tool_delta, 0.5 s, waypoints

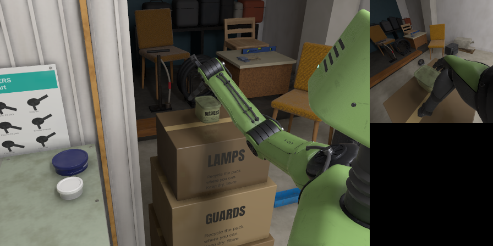R 71 447 1138, -43 78 45, 75 4 66, 96, tips 15 -19 119, 21 112 120, 4 113 122, -13 113 118. Camera 1483, 0 45 89, 100 0 0

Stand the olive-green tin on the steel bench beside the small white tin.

R497563529501512517500i500499500m500499500r500500500
